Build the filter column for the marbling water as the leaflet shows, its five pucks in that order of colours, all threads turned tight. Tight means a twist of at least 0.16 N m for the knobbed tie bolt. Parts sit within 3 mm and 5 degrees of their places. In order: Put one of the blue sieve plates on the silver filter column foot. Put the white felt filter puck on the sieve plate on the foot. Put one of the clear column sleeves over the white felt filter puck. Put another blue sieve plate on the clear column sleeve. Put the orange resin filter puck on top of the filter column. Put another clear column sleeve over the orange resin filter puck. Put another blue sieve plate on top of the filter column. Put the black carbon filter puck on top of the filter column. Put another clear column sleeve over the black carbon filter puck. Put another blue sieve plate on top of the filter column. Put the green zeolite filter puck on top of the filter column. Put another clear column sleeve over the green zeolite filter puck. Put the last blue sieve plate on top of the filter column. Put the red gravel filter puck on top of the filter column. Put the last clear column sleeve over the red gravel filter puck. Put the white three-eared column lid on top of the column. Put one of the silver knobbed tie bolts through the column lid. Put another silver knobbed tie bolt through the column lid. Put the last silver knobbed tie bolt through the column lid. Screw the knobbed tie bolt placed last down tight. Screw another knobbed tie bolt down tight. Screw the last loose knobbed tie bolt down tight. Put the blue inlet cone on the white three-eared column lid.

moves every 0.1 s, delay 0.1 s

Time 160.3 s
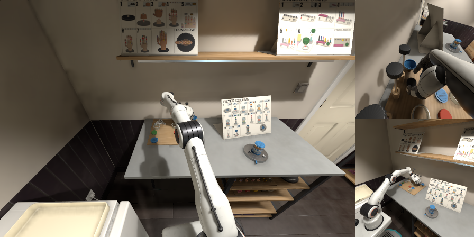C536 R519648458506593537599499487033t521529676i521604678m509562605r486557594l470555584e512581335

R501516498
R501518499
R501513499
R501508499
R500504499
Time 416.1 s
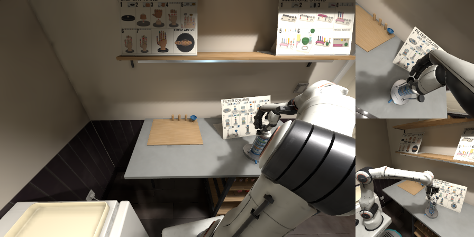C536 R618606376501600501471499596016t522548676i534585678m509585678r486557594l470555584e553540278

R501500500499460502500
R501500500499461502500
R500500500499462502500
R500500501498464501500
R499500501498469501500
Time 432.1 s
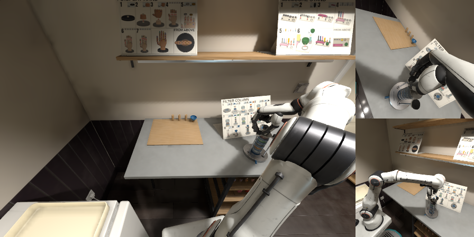C536 R618610376498600499458500591019t521546677i534586678m509587679r486557594l470555585e557541281

R498498498502539498500t501503499
R498498498502536498500m500496498
R498498499501532498500t501504499
R498498499501530498500m500495498
R498498499501527498500i499497499
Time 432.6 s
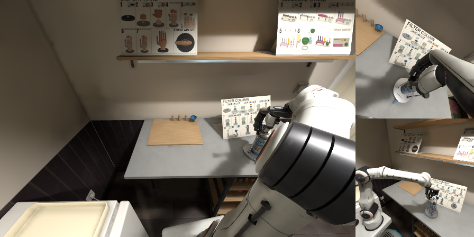C536 R618611376498600500528500596018t521547677i534586679m509587679r486557594l470555585e541537269

R498498499500526498500m500494498
R498498499500525498500t502504499
R498498499500525498500m500493497
R498498499500525499500
R498498500500526499500i499496499m500493497
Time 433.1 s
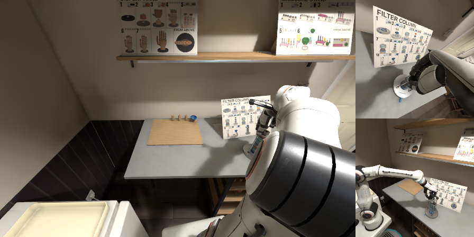C536 R617611376499600501570500571018t522547677i534586679m509587679r486557594l470555585e536536265

R498498500500527499500m500492497
R498497500499529499500
R498497500499532499500t500504499i499495498
R498498501499535499500m499491496
R498498501499538499500
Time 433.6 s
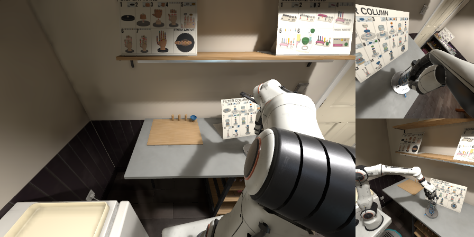C536 R617611376500600501596499528018t522547677i534586678m510587679r486557594l470555585e538537271

R499497501499540499500
R499497500499539500500t500505499i499494499
R499498501499539500500m500491496
R499499501499540500500t499506499
R499501501499540501500
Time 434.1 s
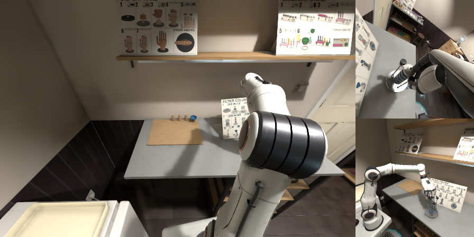C536 R618610376502600501590499456015t521547677i533584678m509584677r486557594l470555585e546542292

R499501501499538501500i500497499m499494498
R500501501499534501500
R500501501499530501500i500498499m499495498
R500497501499520502500t502505498i500499499m500495498
R499491501i500500499
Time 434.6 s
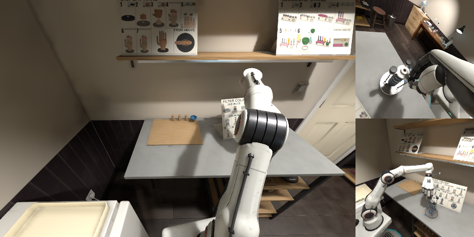C536 R618609376502600499546499411013t520549677i534582677m508584677r486557594l470555585e556554310

R499490499500492501500i500501500m500495498
R498494498500480500500t500497501i500503501
R498497498500473500500t500495501m500504501
R498497499500469500500i500502501m500505502
R498498499501465500500t500498501
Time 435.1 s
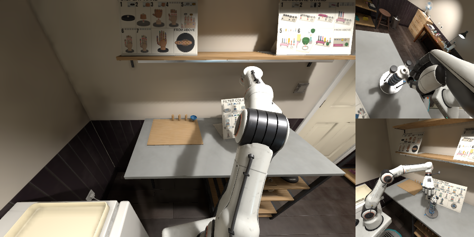C536 R618607376500600498573498432014t522549676i534585678m509583677r486557594l470555585e550547301

R498498498501462500500m500502501
R498497497502461499500
R499497497502460499500
R499498497502460500500
R499498498502460500500
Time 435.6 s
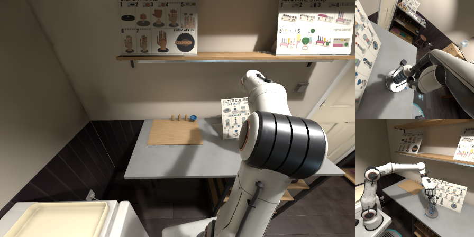C536 R617607376500600498600500491016t522548677i534585678m509585678r486557594l470555585e541538278

R499498498502461499500
R500497498502463499500
R500498498502467500500
R500498497502469500500
R501498498502472500500
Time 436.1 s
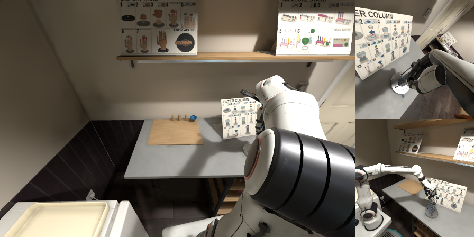C536 R617607376500600499582501557016t522548677i534585678m509585678r486557594l470555585e536536266

R501498498502474500500
R501499498501474500500
R501499499501475500500
R502498499502474500500
R501499499501473501500
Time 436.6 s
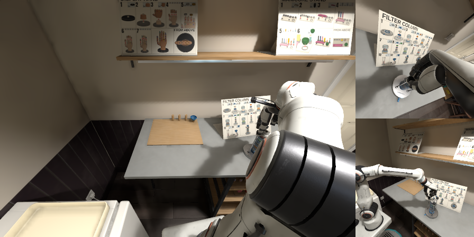C536 R617607376501600500545500589016t522548677i534585678m509585678r486557594l470555585e538536267

R501499499501472501500
R501499500501470501500
R501499499500468501500
R501500499500465501500
R501500500500463501500
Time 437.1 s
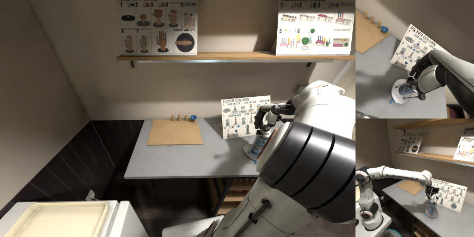C536 R618607375501600501490499599016t522548677i534585678m509585678r486557594l470555585e550539275

R501499500499461502500
R501499501499460502500
R501500501499460502500
R500500500499462502500
R499500500498465501500
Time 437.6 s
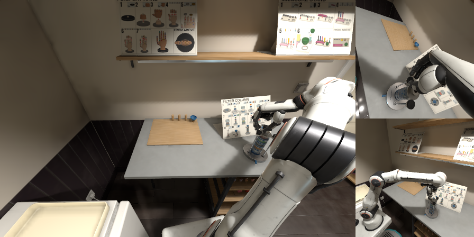C536 R618607376500600502426499567016t522548677i534585678m509585678r486557594l470555585e569549291

R499500501498472501500
R499500501498485502500
hold
R498499499499499501500
hold
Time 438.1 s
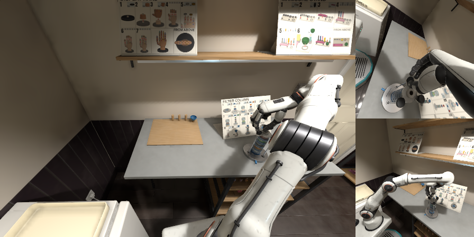C536 R618607376499600501408499538016t522548677i534585678m509585678r486557594l470555585e576556299

hold
hold
R499506499
R499512499500502499500
R499509499500514499500
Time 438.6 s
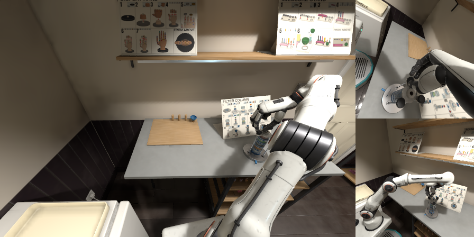C536 R618609376499600500408499539016t522548677i534585678m509585678r486557594l470555585e575556299

R499502498500527500500
R499500497501535500500t500502499
R499499497502538499500m501499500
R498498497502540498500t501503499
R498498498502540498500i500498499m500498499
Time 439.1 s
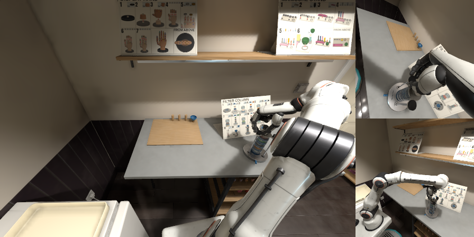C536 R618611376498600499442500581019t520546677i534586678m509587679r486557594l470555585e561544284

R498498498502540498500t502504499m500497499
R499498498502539498500
R499497498502535498500m500496498
R498497498501533498500t501504499
R498498499501531498500i499497499m499495498
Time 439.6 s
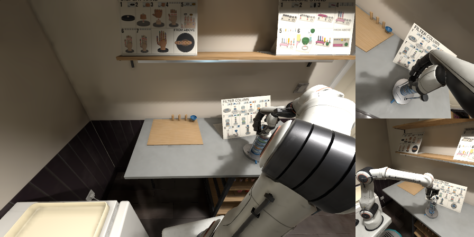C536 R618611375498600500509500600019t521547677i534586678m510588679r486557594l470555585e544537271

R498497499501528498500m499494498
R498497499501526498500i499497500
R499498499500526498500t501504500m500494498
R499498499500525498500m500493498
R498498499500526499500i499496499
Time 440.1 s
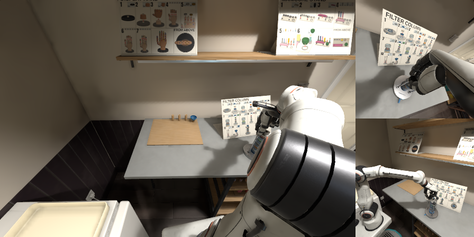C536 R618611376499600501557500582018t522547677i534586679m509587679r486557594l470555585e537536266

R498498499500526499500m500493497
R498498500499527499500t500504499
R498498500499529499500i499495498m499492496
R499498500499531499500
R499498500499535499500
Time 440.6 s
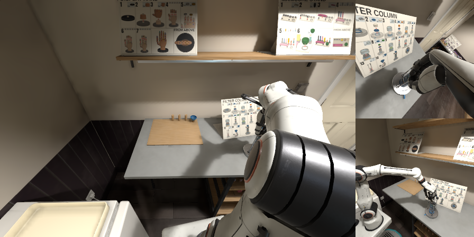C536 R617611376500600501590500543018t522548677i534586678m509587679r486557594l470555585e537536268

R498498500499538499500t500505498i499495498m500492496
R499497500499538499500
R499497501499539500500i499494498
R499498501499540500500m500492497
R499499501499540500500i499495499
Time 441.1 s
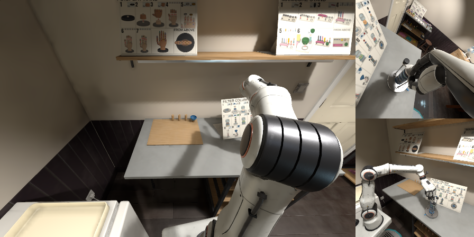C536 R618610376501600501596499473016t521547677i534585678m509584677r486557594l470555585e544540287

R499501501499539501500
R500502501499538501500
R500502501498535501500i500498500
R500502501499531501500i500499500m499495498
R500498501499523501500
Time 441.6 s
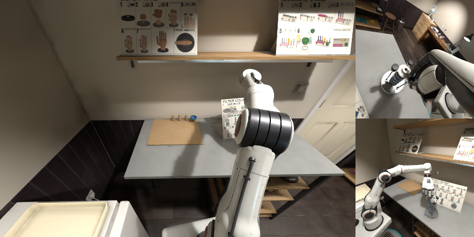C536 R618610376502600499555498417013t521548676i533582678m509584677r486557594l470555585e554552308

R499492501i500501500m500495499
R499490499500495501500m500495499
R499493498500481501500t500498501i500502500m500495498
R499497498500473501500t500496501i500502500m500503500
R498498499501468500500m500505501
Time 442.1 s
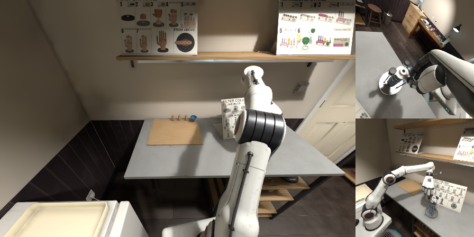C536 R618607376500600498559498419010t521551676i533584678m509579676r486557594l470555585e552550305

R498497499501465499500m500505502
R498497498501463499500
R498498498501462500500
R498498497502460500500
R499497497502460500500
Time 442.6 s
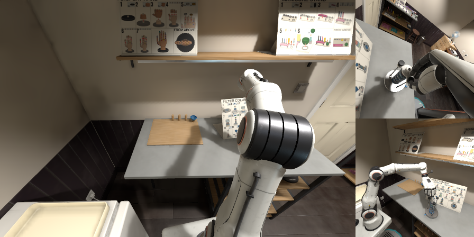C536 R617608376500600498597499475016t521548676i533585678m509585678r486557594l470555585e543539283

R499497497502461499500
R499498498502461499500
R499498498502464500500
R501498497502466500500
R501498497502468500500
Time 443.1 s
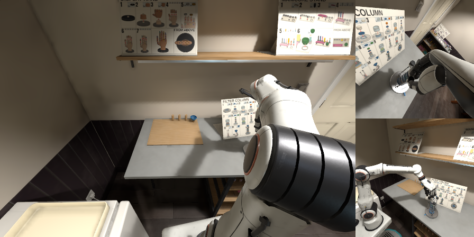C536 R617607376500600499587501550016t521548676i533585678m509585678r486557594l470555585e537536267

R501498498502471500500
R501498499502473500500
R501498499501475500500
R501498498501474500500
R501499499502474500500
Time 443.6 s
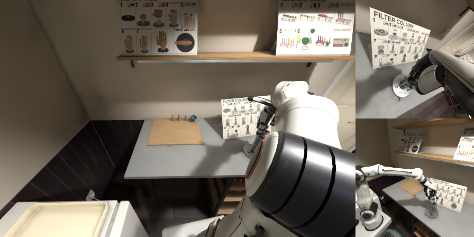C536 R617607376501600499550500586016t521548676i533585678m509585678r486557594l470555585e537536266

R501499499501473500500
R501499499501472501500
R501499499501471501500
R502499499500468501500
R501499500500465501500
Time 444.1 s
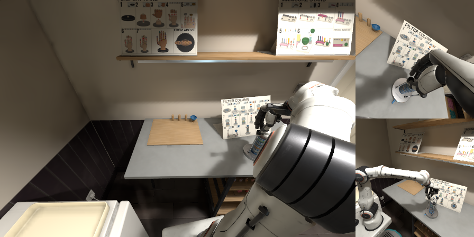C536 R618607375501600501504499600016t521548676i533585678m509585678r486557594l470555585e546538273

R501500500500463502500
R501500500499461502500
R501500500499461501500
R501500501499460501500
R500499500499462502500
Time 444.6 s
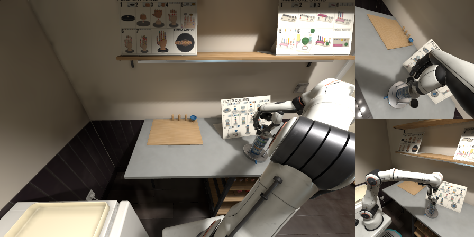C536 R618607375501600502437500578016t521548676i533585678m509585678r486557594l470555585e565546288

R500500500498465502500
R499500500498470502500
R499500501498483501500
R499499500498494501500
hold
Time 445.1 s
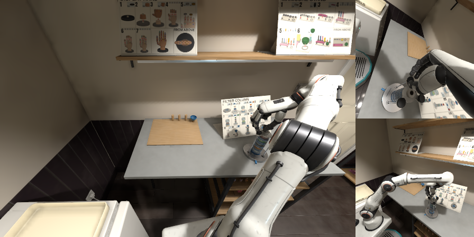C536 R618607376500600501408499539016t521548676i533585678m509585678r486557594l470555585e575556299

hold
hold
R499507500500500500500
R498512500500502500500
R498509499500514500500
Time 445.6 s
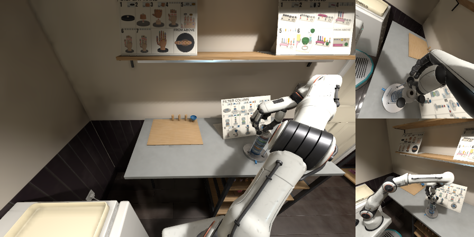C536 R618609376499600500408499538016t521548676i533585678m509585678r486557594l470555585e575556299

R499502498501527499500
R499500497501535499500i500499500
R499499497501539499500
R498499498502540499500t501503500m501498499
R498498498503540498500i500498500
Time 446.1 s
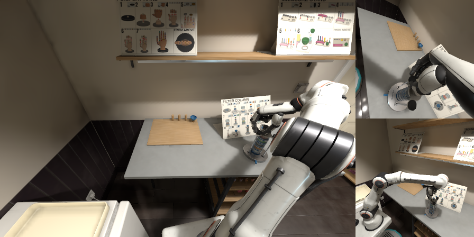C536 R618611376498600499442500582019t520546677i534586678m509587679r486557594l470555585e561544285

R498498498502540498500t501504500
R498497498502539498500m500497499
R498498499502535498500t502504499
R498498499502531498500i499498500m499496498
R498497499501530498500t502504499m499495498
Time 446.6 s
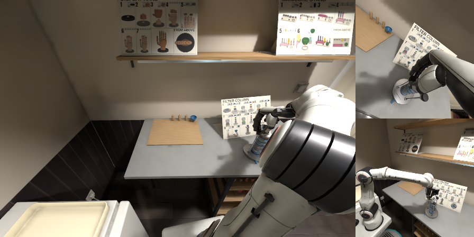C536 R618611376498600500509500600019t521547677i534586678m510587679r486557594l470555585e544537271

R498497499501528498500t502505499i499498499
R498498499500527498500i500497499m500495498
R498498499500525498500m500494498
R498498500500525499500
R498498500500526499500t501505498i499496498
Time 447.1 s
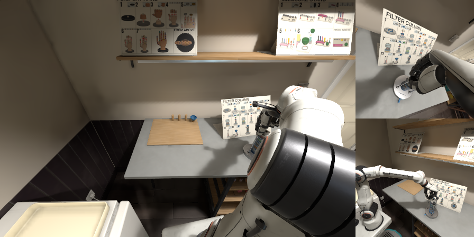C536 R617611376499600501557500582018t522547677i534586679m509587679r486557594l470555585e537536266

R498498500500525499500m499493497
R498498500500526499500m499493497
R498497500500528499500
R498497500499531499500i499496499m500492497
R498497500499535499500
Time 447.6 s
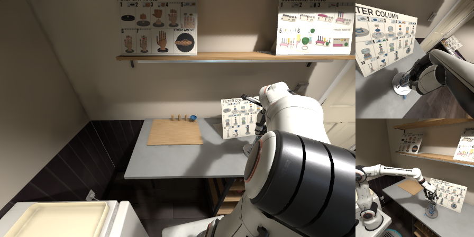C536 R617611376500600501590500544018t522548676i534586678m509587678r486557594l470555585e537536268

R498497501499538499500t500505499
R499497501499539499500i499495499
R499498501499540500500m500491496
R499498501499540500500
R499498501499539500500t500506499m499491496
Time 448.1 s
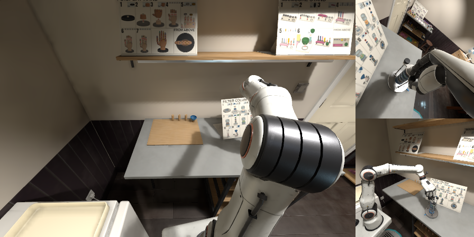C536 R617611376501600501594499467018t522547677i534585678m509586678r486557594l470555585e544540286

R499498501499540500500
R499498501499539501500
R500499501499535501500i499495498
R500499500499532501500t500507498
R499496500499524501500
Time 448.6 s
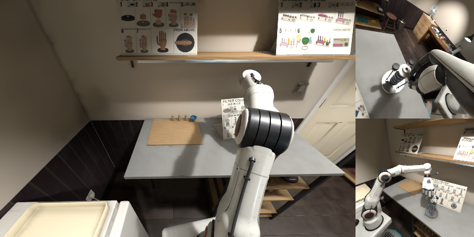C536 R618610376502600500552499414016t521547677i533584678m508584678r486557594l470555585e554552308

R499490501
R499490500499496501500i499498500m500493497
R499493499500483501500t500498500i500503501
R499497498500475501500t500495501i501504501m501504501
R498498498501469500500m501507503
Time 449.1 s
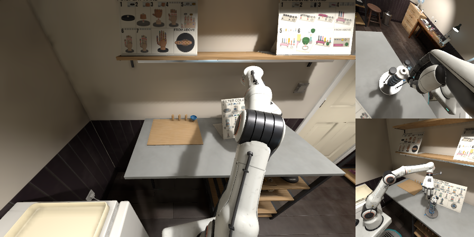C536 R618608377500600498558499418006t522552675i533582677m508578675r486557594l470555585e552550305

R498498498501465499500t500497501
R498497498501463499500m500503502
R498497498501462500500
R498498498502462500500
R499498497502462499500
